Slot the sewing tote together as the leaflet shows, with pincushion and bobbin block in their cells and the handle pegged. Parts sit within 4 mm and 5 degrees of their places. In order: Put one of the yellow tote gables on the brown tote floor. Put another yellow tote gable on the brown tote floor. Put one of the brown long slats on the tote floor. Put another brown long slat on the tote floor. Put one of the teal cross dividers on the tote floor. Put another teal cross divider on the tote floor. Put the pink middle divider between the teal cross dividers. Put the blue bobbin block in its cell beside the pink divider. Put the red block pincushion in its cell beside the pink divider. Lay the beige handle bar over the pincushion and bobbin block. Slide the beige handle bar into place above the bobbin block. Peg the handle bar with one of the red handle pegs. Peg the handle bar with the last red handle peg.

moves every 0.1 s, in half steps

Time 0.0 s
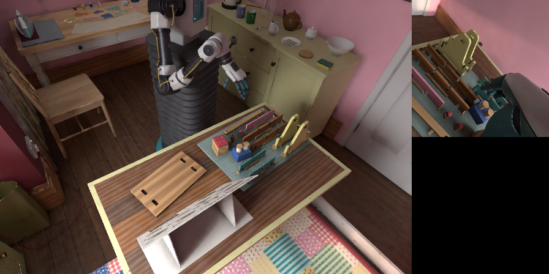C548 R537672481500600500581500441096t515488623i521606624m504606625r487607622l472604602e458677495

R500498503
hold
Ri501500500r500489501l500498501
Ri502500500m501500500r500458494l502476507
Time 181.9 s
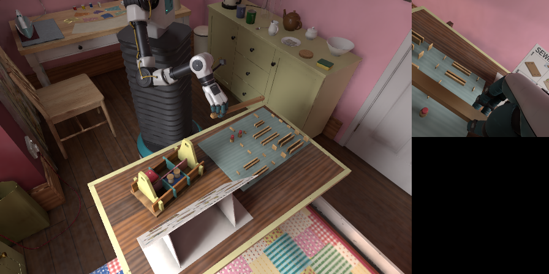C548 R516682452506600505560500420015t517533627i522563627m503562627r490540566l479539560e435672501

B488460488
B487458488
B486456487
B486455486
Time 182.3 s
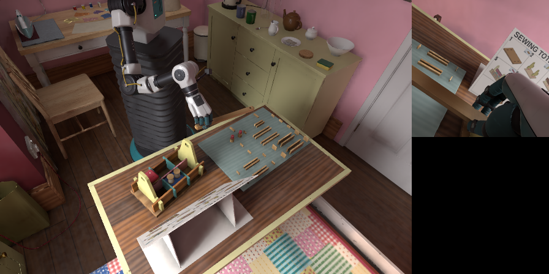C548 R499682434506600504557500418015t517533627i522563627m503562627r490540566l479539560e421672486

B486453485
B486453486
B486453486
B486453486
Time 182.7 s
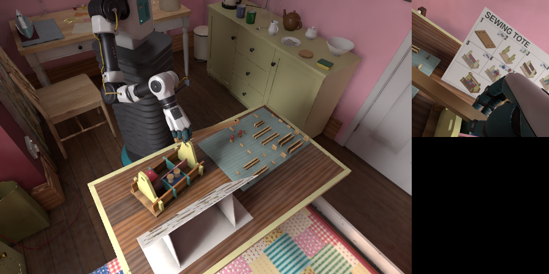C548 R480682415506600504554500416015t517533627i522563627m503562627r490540566l479539560e403672471

B486454486
B486454486
B486455486
B487457487
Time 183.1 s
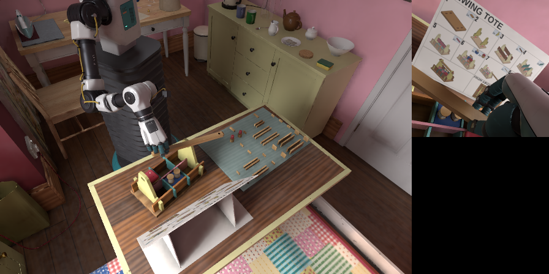C548 R460682397507600504550500413015t517533627i522563627m503562627r490540566l479539560e386672456

B487459487
R500496503 B488461488
B489464489
B490467490
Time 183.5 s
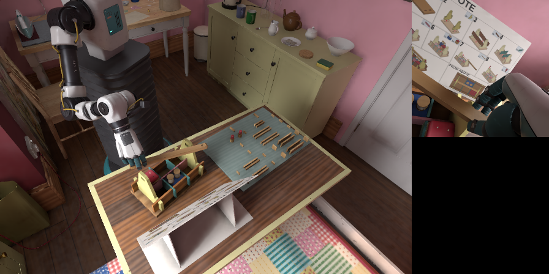C548 R443682383507600504547500412015t517533627i522563627m503562627r490540566l479539560e370672444

B491470491
B492472492
B493476492
B494480493
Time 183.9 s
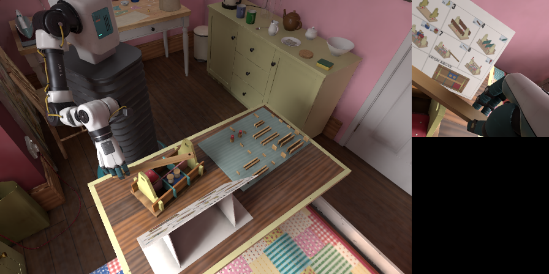C548 R432682375507600504545500411015t517533627i522563627m503562627r490540566l479539560e359672436

B495484495
B496488497
B498492498
B499496499
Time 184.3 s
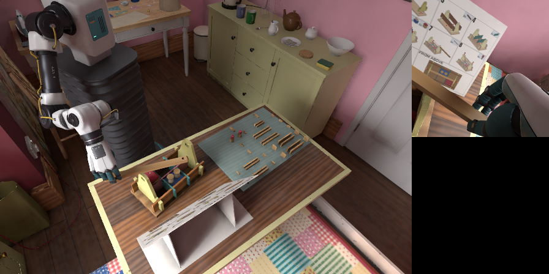C548 R426682370507600504544500410015t517533627i522563627m503562627r490540566l479539560e354672432

hold
hold
hold
hold
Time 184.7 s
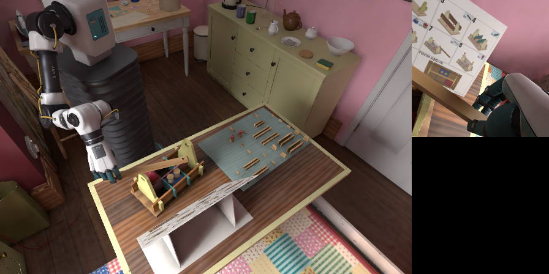C548 R426682370507600503544500410015t517533627i522563627m503562627r490540566l479539560e354672432

R482494473501492499500
R466492444501482499500
R449488416503474497500
R443486405504472496500
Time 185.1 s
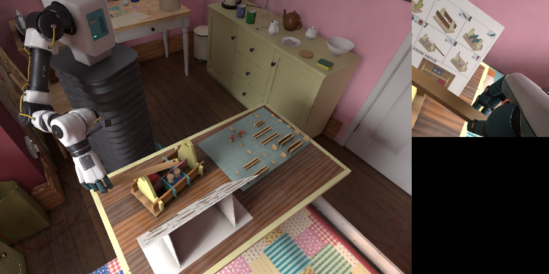C548 R419682358507600506555501417015t517533627i522563627m503562627r490540566l479539560e343663423

R438484396504470496500
R438484396504470496500
R439486398503470497500
R443490402502470496500
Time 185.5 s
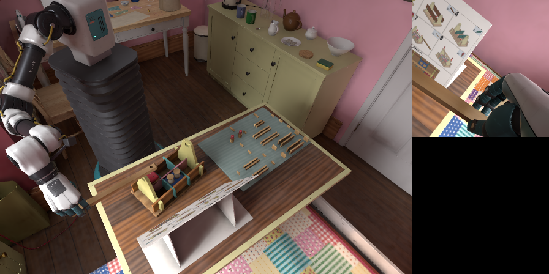C548 R407680338507599511571503430015t517533627i522563627m503562627r490540566l479539560e335648412

R450512415502474496500
R458534432501480499500
R474556458501486499500
R488564481
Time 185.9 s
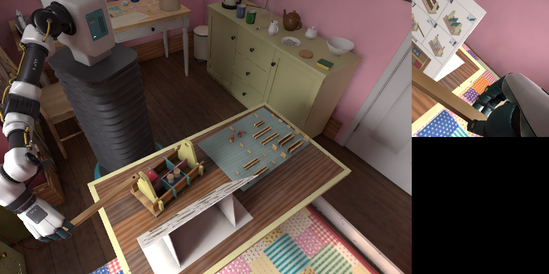C548 R399688325507599513580502440015t517533627i522563627m503562627r490540566l479539560e347643407

R497562500
R500546506
R498526504
hold
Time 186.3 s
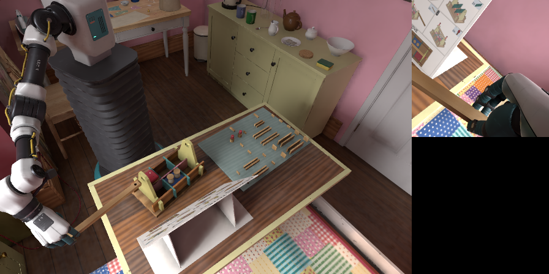C548 R399697325507599513580502440015t517533627i522563627m503562627r490540566l479539560e351645408

R498498504
hold
hold
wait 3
R497494506
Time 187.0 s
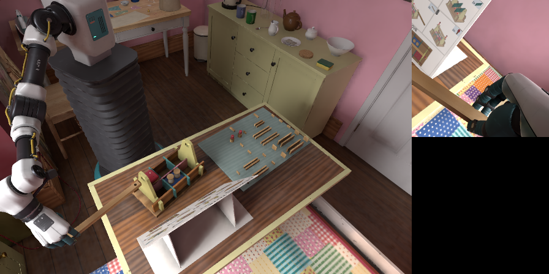C548 R399697325507599513580502440015t517533627i522563627m503562627r490540566l479539560e351645408

R496492507
hold
hold
R500496506
hold
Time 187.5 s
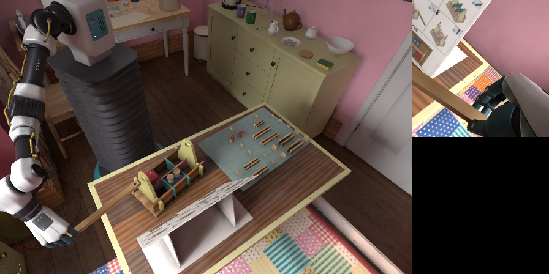C548 R399697325507599513580502440015t517533627i522563627m503562627r490540566l479539560e350645408

R503496509
R504496513500498500500
R507498516
R508498517
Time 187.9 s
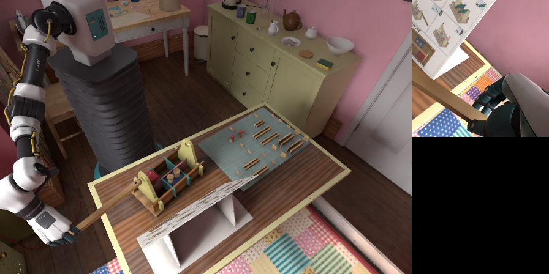C548 R400697327507599513580502441015t517533627i522563627m503562627r490540566l479539560e349646409

R507498516
hold
hold
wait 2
R501494504499500499500
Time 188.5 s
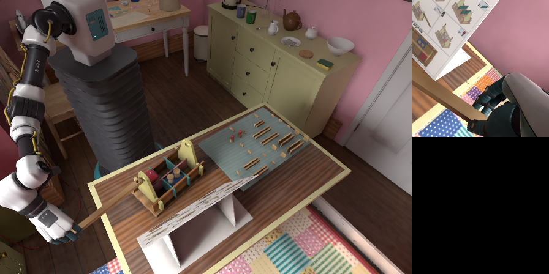C548 R401697328507599513580502441015t517533627i522563627m503562627r490540566l479539560e348647410

R501494507
R504494510
R505494511
R508496512
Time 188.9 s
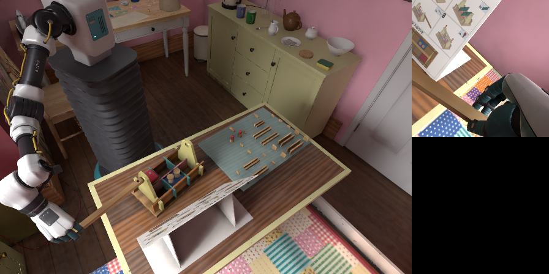C548 R401697329507599512580502441015t517533627i522563627m503562627r490540566l479539560e347648410

R507496513
R508496514
R505496511
hold
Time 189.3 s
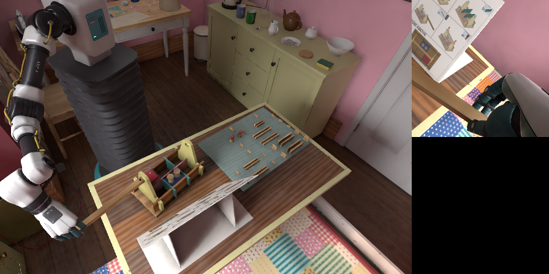C548 R403697330507599512580502441015t517533627i522563627m503562627r490540566l479539560e346649411

hold
hold
hold
R515494522
R530494538
